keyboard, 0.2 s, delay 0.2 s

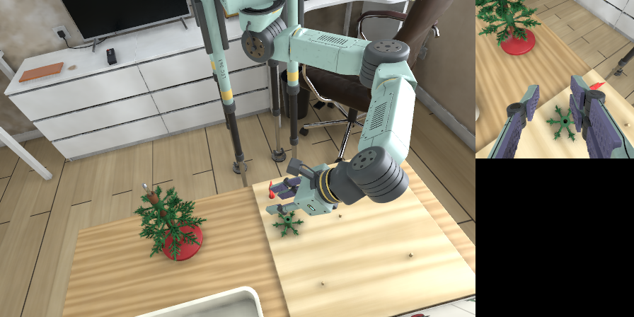R 8 559 346, -64 70 30, 43 0 90, 40. Camera 718, -11 75 65, 99 15 0

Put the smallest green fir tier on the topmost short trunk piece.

> d8 f14 w1 e1
